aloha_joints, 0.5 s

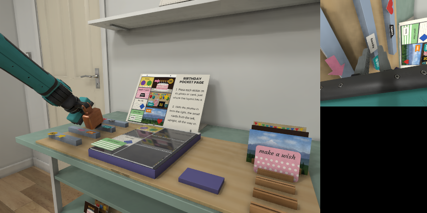R joints -10 -2 123 -55 23 160, 731 43 54, 71 -21 -68, 65 -18 74, 19. Camera -8 -464 288, 95 26 -19, 26 -97 0
[-0.173, -0.032, 2.153, -0.955, 0.409, 2.799, 0.17]

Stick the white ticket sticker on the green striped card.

[-0.170, -0.020, 2.161, -1.017, 0.391, 2.867, 0.17]
